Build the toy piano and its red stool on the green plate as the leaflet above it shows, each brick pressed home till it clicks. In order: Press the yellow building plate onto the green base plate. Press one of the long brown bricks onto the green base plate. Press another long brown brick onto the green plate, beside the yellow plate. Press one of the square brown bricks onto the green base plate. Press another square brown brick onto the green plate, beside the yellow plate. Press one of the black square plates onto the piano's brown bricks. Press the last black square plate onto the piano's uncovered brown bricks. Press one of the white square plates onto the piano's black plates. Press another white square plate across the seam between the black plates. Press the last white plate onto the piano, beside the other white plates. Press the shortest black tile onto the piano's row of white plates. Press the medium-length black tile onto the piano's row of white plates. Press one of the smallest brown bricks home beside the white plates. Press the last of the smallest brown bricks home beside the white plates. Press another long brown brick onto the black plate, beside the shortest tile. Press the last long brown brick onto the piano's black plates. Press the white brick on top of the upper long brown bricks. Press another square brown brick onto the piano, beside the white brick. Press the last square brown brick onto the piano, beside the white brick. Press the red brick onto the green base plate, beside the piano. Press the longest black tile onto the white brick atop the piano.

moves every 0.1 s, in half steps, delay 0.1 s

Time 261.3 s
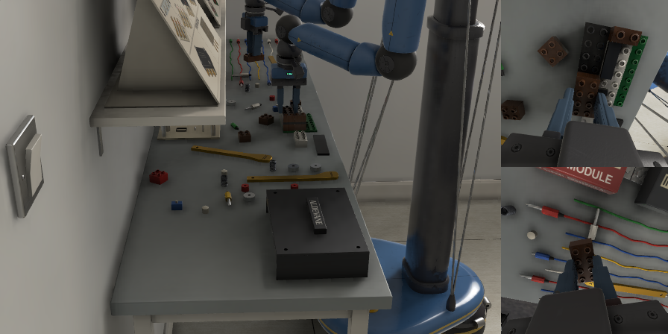C525 R505659820497600501447497585025e567613772 L527668704500600503600500505032e588616652

R528492374499460499500 L499488493
R528494374499460499500 L503480480
R528496374499460499500 L515484449497502500500
R528500372499460499500 L523494418
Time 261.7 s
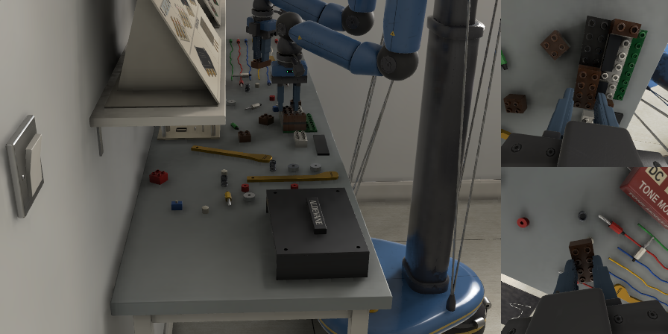C525 R511657792498600501424497565025e581616759 L527666701500600503600500505032e589616651

R528502372499460499500 L526518407497502500500
R528502372499460499500 L526538413497504500500
R526504373499460499500 L520538438
R528506374499462499500 L512526466497502500500
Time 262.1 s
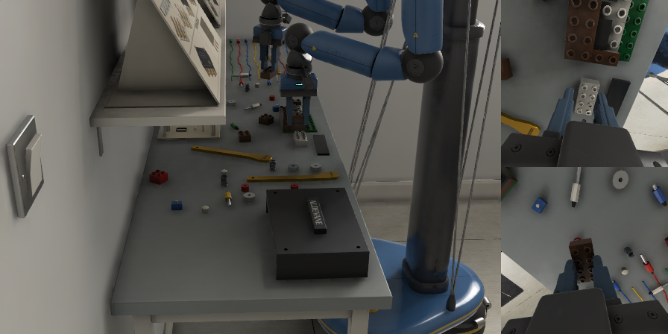C525 R517657764498600501408498540025e594616756 L533670682500600501600499503032e601615643

R526508376499462499500 L506514486
R526510376497462497500
R526510379497464497500
R525508388499466499500
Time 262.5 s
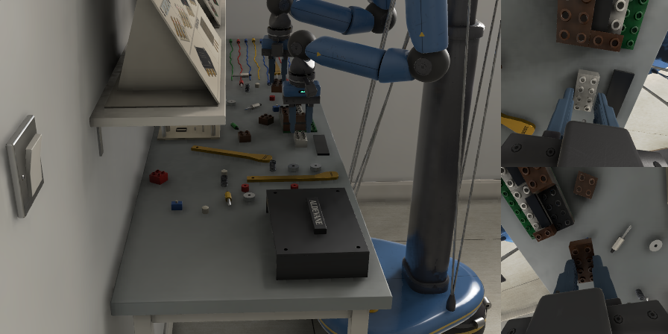C525 R522659737499600501401499512025e598615761 L534673679500600500600500502032e605615642

R519506417499474499500
R510506448496484499500
R504508476
R501510493500498500500
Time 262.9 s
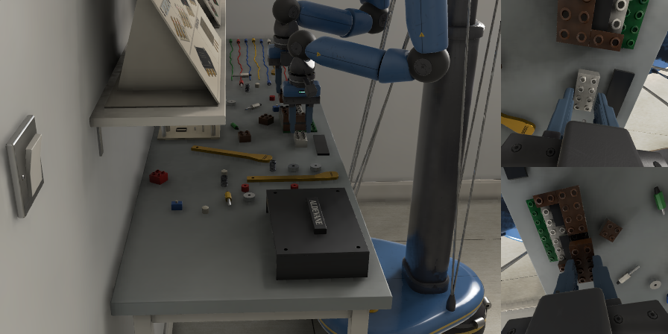C525 R526660721500600500400500496025e593616762 L534673679500600500600500502032e605615642

hold
R500502500500500500500
hold
hold
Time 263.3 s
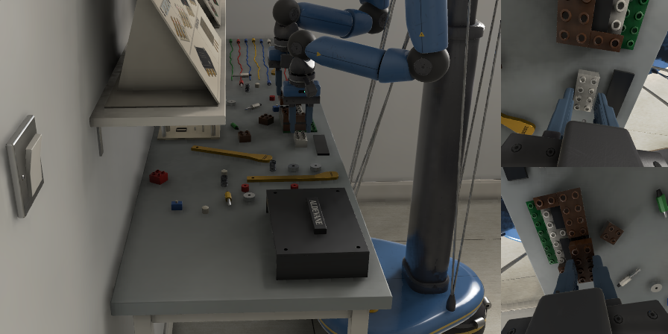C525 R526661721500600500400500495025e593616762 L534673679500600500600500502032e605615642

hold
hold
R503500500
hold
R501498499
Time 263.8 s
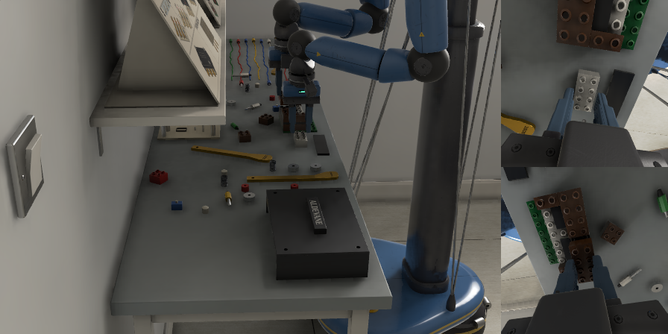C525 R526661721500600500400500495025e593616762 L534673679500600500600500502032e605615642

hold
hold
R500516500500498500500 L501508499
R501532499 L501516499
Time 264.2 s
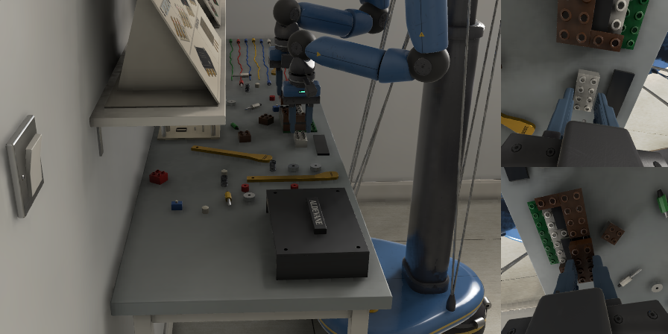C525 R526661721500600500400500495025e593616763 L534673679500600500600500502032e605615642

R501530499500498500500 L501516499
R501520499 L500510500
R501510499 L500506500
hold
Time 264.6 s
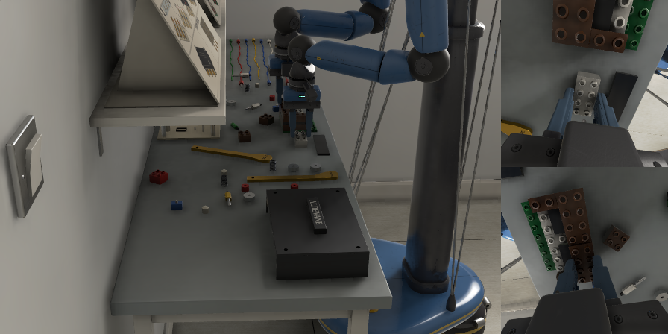C525 R526667720500600500400500494025e593615763 L534676679500600500600500502032e605615642

hold
hold
R501512501 L500498500500500500482
R501520501
R501528501 L500500500
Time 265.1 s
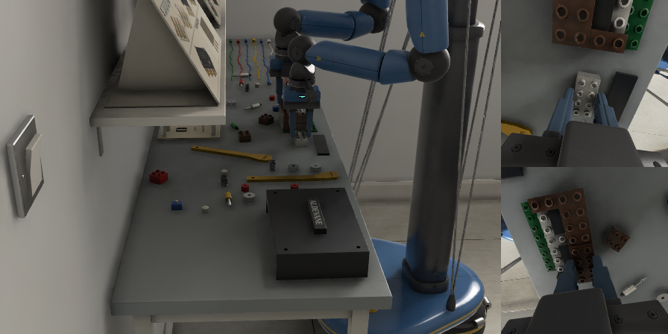C525 R526667720499600500400499494025e594615763 L534676679500600500600500502032e605615642

R501534501 L500502500
R501530501 L500502500500500500500
R501528501 L497502500
hold
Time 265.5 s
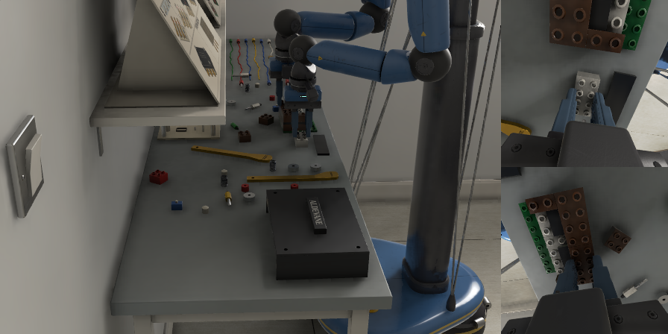C525 R526669720499600500400499494025e593615763 L535676679500600500600500502025e605614642

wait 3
R501514501500498497510
R500502500500498497507
R500500500500500500500
hold
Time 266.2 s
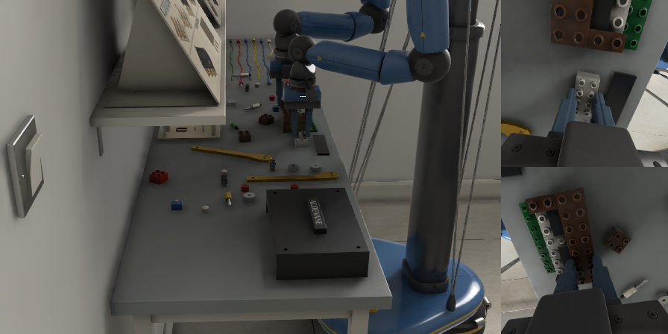C525 R526669720500600500400500493025e593616763 L535676679500600500600500502025e605615642

hold
L501498499
L501486501
R499498501 L497468508
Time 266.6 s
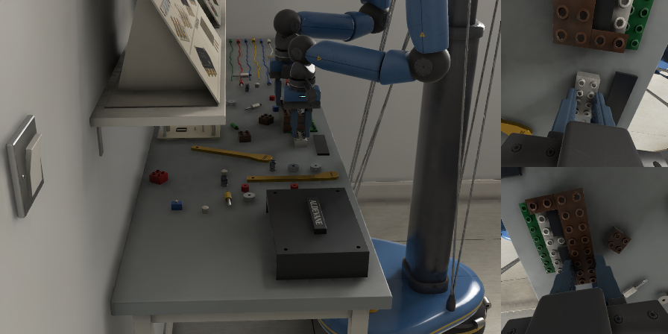C525 R526668720499600500400499493032e594615763 L535676679500600500600500502025e605615642

R496488507 L491446531
R490478518 L487432555499498499500
R474482545 L481436578499496499500
R457492573500500497507 L477450596500496500500
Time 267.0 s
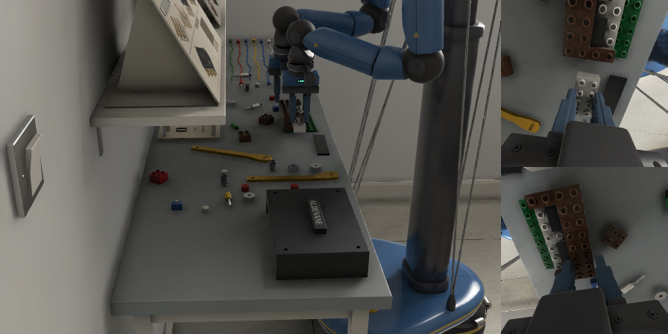C525 R525666722499600500400499493032e594615763 L533665685500600500600500503025e600615643

R448508584 L475472603500496500500
R450522583501500501500 L477492596501496499500
R461522563 L483504571
R477516539 L490506544503498500500
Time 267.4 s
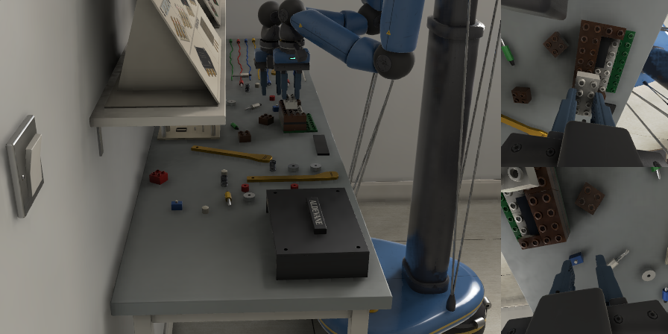C525 R515667739500600500400500493039e592616759 L528658706500600499600500506025e586616654

R491508517 L496508518
R499502504 L499510504
L500506500
hold
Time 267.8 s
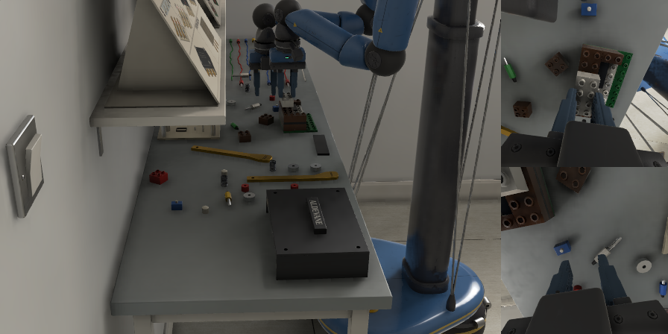C525 R512669745500600500400500493039e591616758 L527660712500600500600500507025e583615657

hold
L500510500
L500516500
L501512499
